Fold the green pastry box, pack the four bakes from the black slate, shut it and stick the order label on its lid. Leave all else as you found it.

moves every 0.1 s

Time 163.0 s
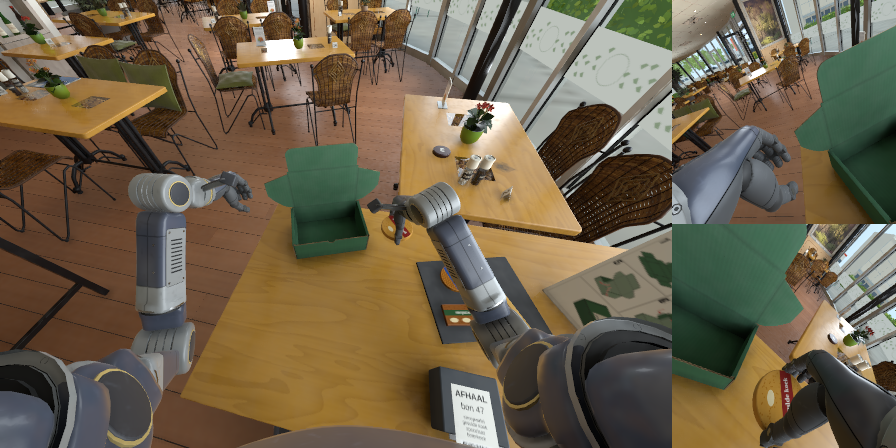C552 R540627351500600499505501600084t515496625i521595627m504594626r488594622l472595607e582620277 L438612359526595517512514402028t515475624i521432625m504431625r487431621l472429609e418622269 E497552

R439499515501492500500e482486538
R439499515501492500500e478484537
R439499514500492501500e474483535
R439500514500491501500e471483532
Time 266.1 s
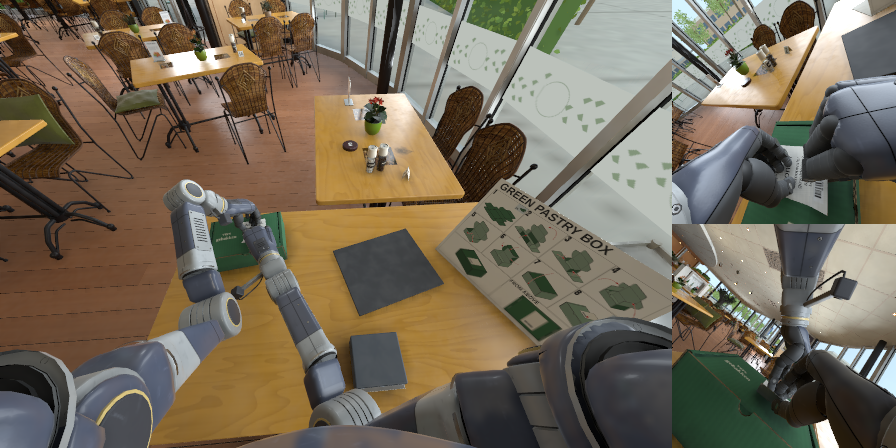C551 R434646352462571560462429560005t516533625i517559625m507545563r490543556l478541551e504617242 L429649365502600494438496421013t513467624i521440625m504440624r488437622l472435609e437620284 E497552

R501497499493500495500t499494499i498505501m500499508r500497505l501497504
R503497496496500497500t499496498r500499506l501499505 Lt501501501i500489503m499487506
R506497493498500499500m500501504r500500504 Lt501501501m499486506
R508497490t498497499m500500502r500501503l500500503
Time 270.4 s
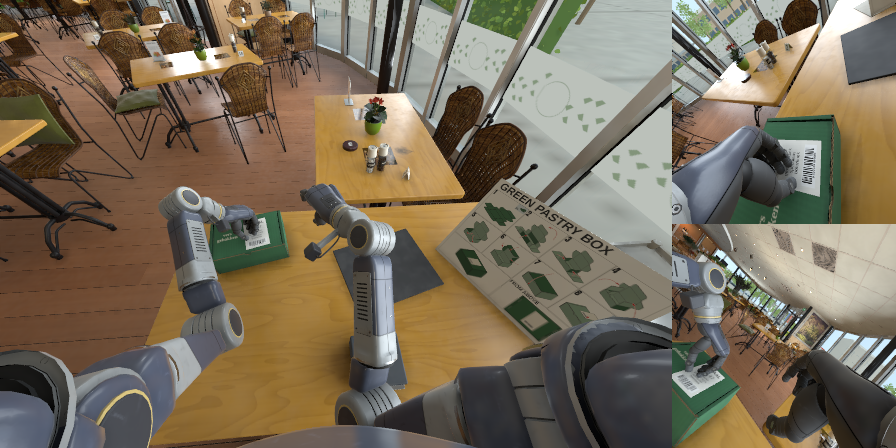C551 R483611351467582547453442567033t515513624i515580626m507543574r490540566l478539559e514624245 L429650360503600492442495419011t515468624i521441624m504443624r488439621l472435609e438623279 E497552

L494503519i500496502m499492503
L493497513i500495502m499492503r500498501
L491489506i500494502m499492503r500498501
L487482499i500498500m499494502r500499500
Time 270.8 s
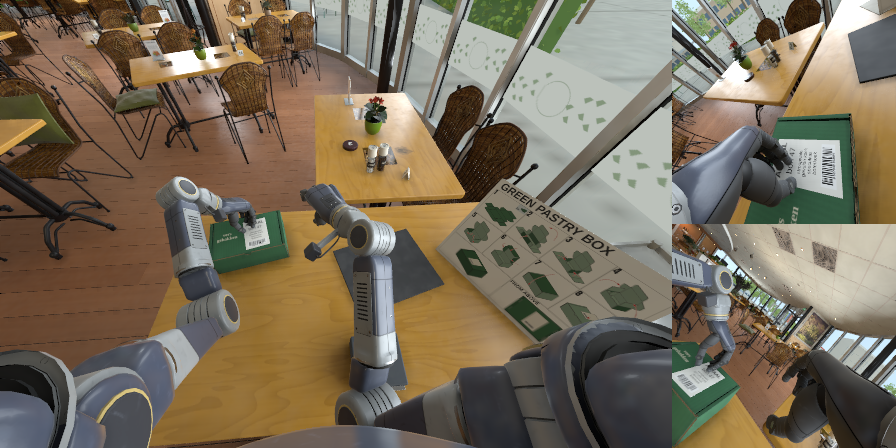C552 R483611351467582547453443567033t515513624i515580626m507543574r490540566l478539559e514623245 L425647364503600491442494419018t515468624i521436627m503435626r487437622l472435609e436619283 E497552

L482478494i500501499m501500500r500501500
R501499497500500500500 L473476488m501503499r500501500
L464474484
L459474482
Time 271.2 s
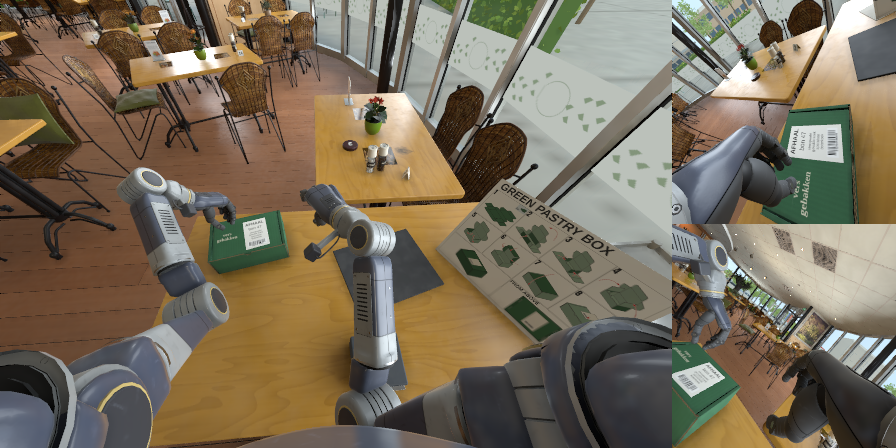C552 R483611351467582547453443567033t515513624i515580626m507543574r490540566l478539559e514624245 L411636359503600492442495419016t515468624i521438625m504437626r487437622l472435609e430617286 E497552

R501500500 L459474482
L467478485
L478485489
L489491494
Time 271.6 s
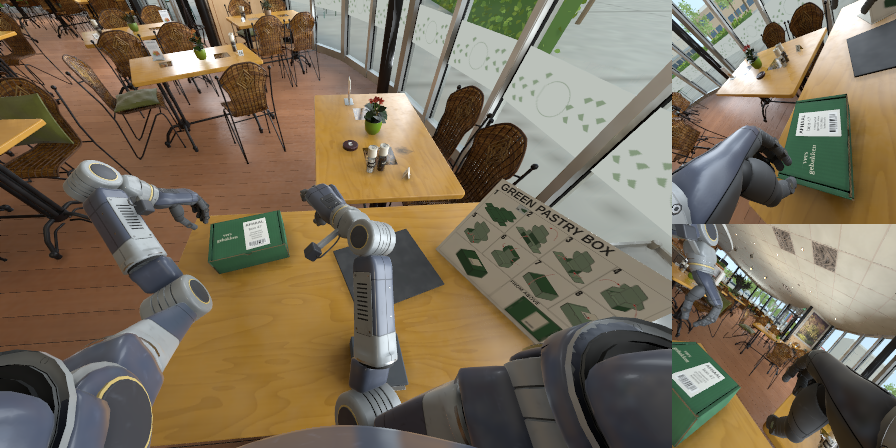C552 R483611351467582547453443567033t515513624i515580626m507543574r490540566l478539559e514623245 L398628354503600492442495419016t515468624i521438625m504437626r487437622l472435609e423612288 E497552

L497496498
hold
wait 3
R501499498
R502498497
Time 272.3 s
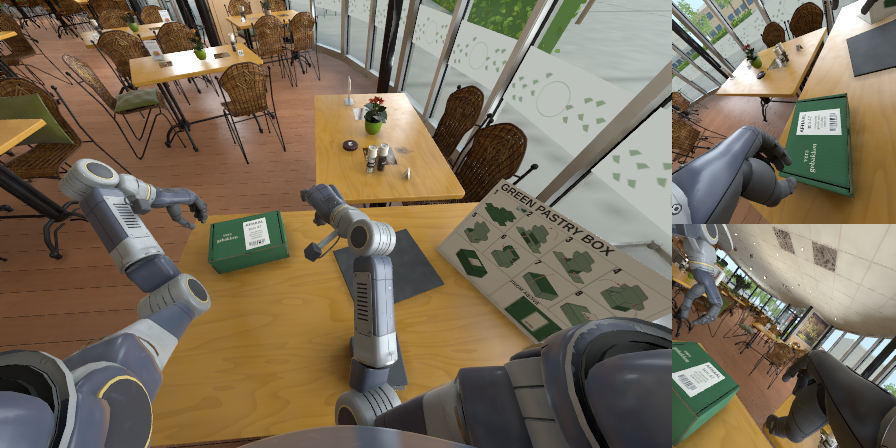C552 R483611351467582547453443567033t515513624i515580626m507543574r490540566l478539559e514623245 L398628353503600491442494419016t515468624i521438625m504437626r487437622l472435609e422611288 E497552

hold
hold
hold
L513503499
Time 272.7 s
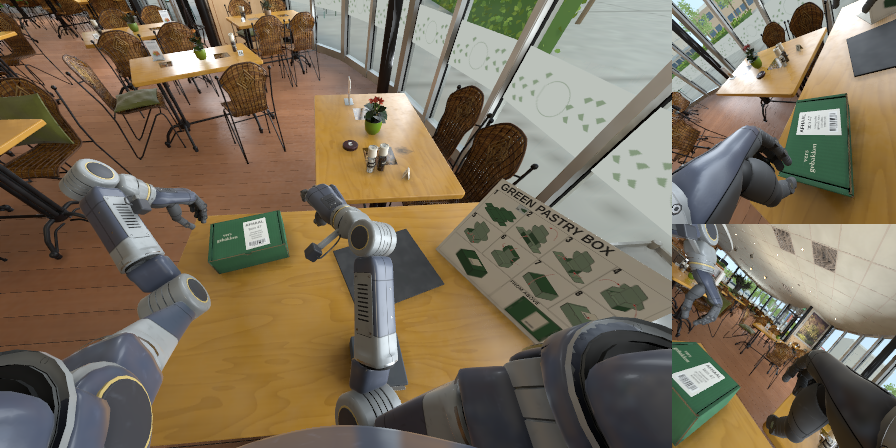C552 R483610350467582547453443567033t515513624i515580626m507543574r490540566l478539559e514624245 L398628353503600491442494419016t515468624i521438625m504437626r487437622l472435609e422611288 E497552

L526508498
L540514498500499500500
L549517498501498500500
L553518498
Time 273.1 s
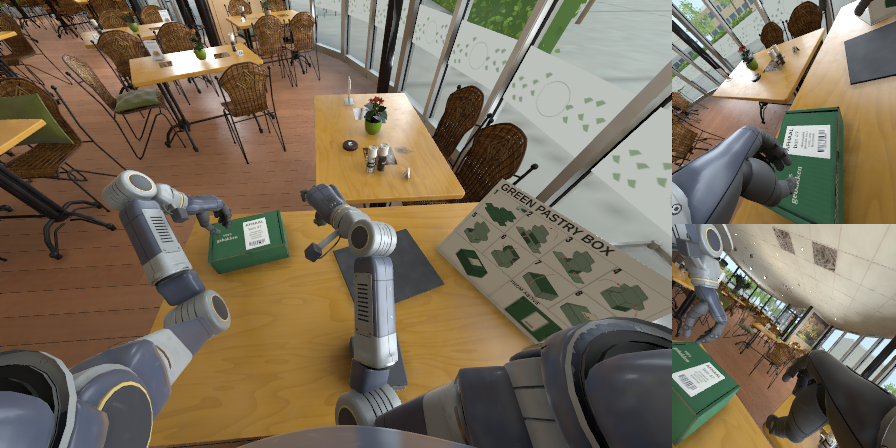C552 R483610350467582547453443567033t515513624i515580626m507543574r490540566l478539559e514624245 L417635353503600492443495418016t515468624i521438625m504437626r487437622l472435609e431619283 E497552

L551518498500499500500
L543519498500499500500
L533520498
L521520498
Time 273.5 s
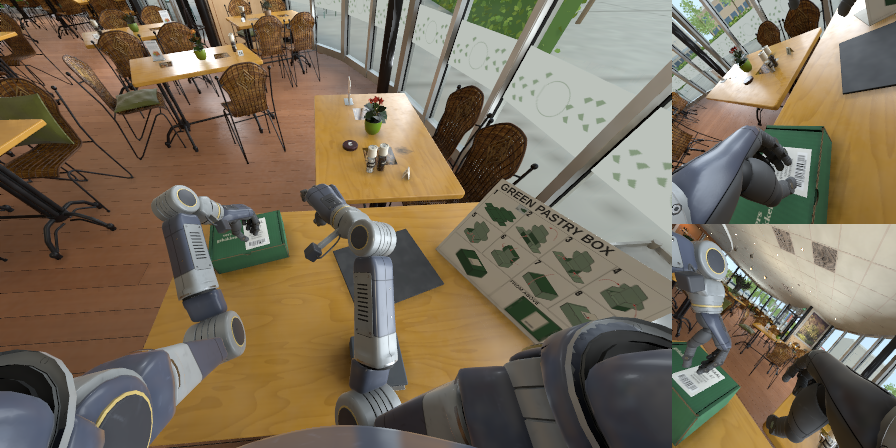C552 R483610351467582547453443567033t515513624i515580626m507543574r490540566l478539559e514624245 L434644353502600492444495417016t515468624i521438625m504437626r487437622l472435609e440625275 E497552

L512521498
L506519499
L502515499
L500508499
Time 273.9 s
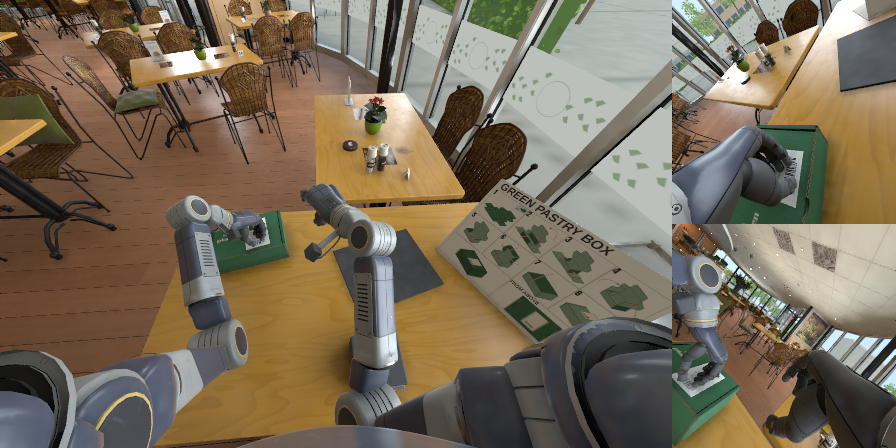C551 R483610351467582547453443567033t515513624i515580626m507543574r490540566l478539559e514624245 L436650353503600493444496417014t515468624i521439625m504439624r487437622l472435609e441627271 E497552

hold
hold
hold
L499495497m499497502
L499484497m499496502
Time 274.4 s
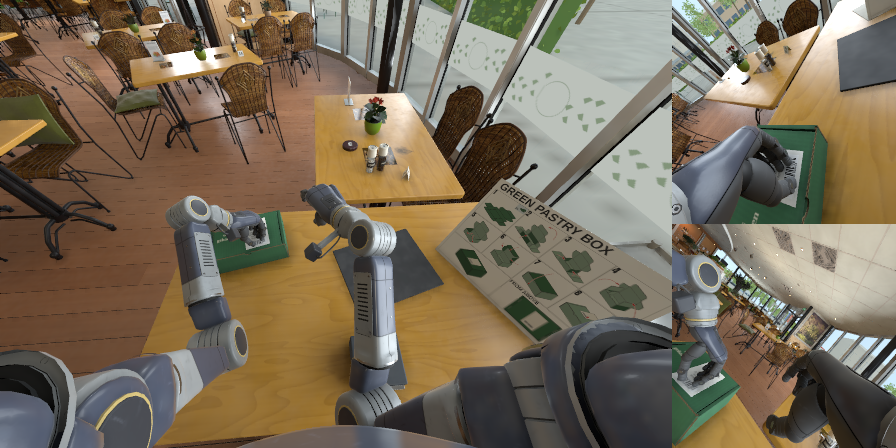C551 R483610351467582547453443567033t515513624i515580626m507543574r490540566l478539559e514624245 L436650353503600493444496417015t515468624i521438625m504439624r487437622l472435609e441627272 E497552

L499472498m500498501
L498467496500499500500t500504500i500496500m500497500r500496500l500496500
L492470490501497501500t500513500i500488500m500489499r500489500l500489500
L483475484502494501500i500488500m500489499r500489500l500488500
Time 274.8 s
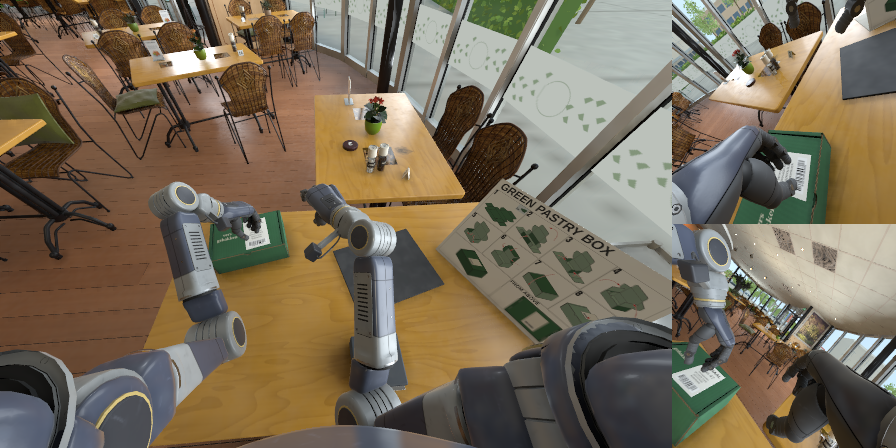C552 R483610350467582547453443567033t515513624i515580626m507543574r490540566l478539559e514623245 L434637351502600493446495416025t515473625i521433625m504433626r487433622l472431609e440625275 E497552

L471482475505487501500r500491500
L462488467507481501500r500496500
L457490461508479501500
L454490459508479501500
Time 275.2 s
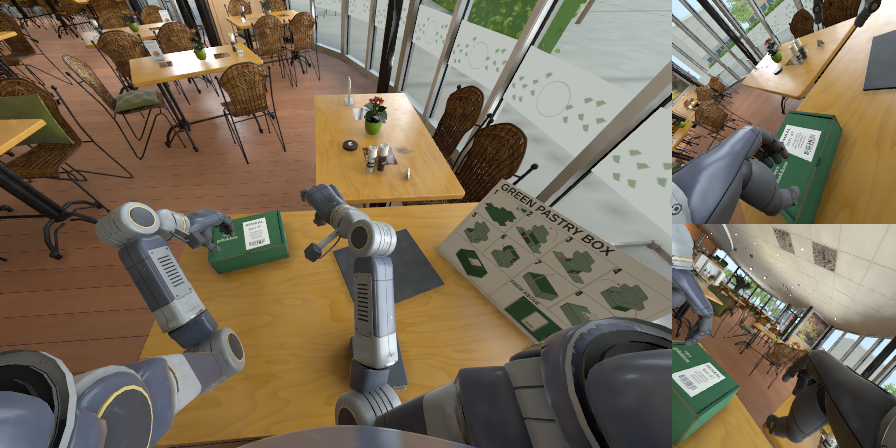C552 R483610351467582547453443567033t515513624i515580626m507543574r490540566l478539559e514624245 L418631338501600504469504405041t515481624i521425625m504425625r487424622l472423609e440629265 E497552

L453490459507479502500
L453490459507479502500
L453491459507479501500
L454491459508479501500
